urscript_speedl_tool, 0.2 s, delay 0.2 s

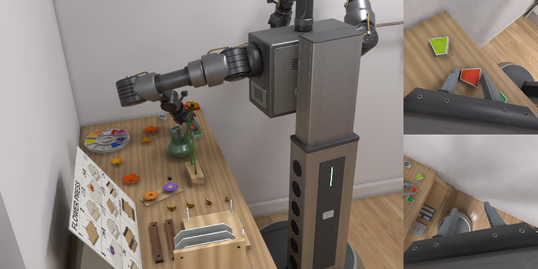R 287 598 2009, -22 92 32, 66 -10 75, 59. L -103 940 1852, 40 80 45, 75 0 -67, 50. Base. Camera 962, -3 47 88, 100 6 0

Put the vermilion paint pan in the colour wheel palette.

speedl(in_tool([0.000, 0.000, 0.000, 0.00, 0.00, 0.00]), a=5) # right
rq_move(118) # right
speedl(in_tool([0.027, -0.001, -0.035, 0.00, 0.00, 0.00]), a=5) # left
rq_move(178) # left
set_base([0.000, 0.000, 0.00])
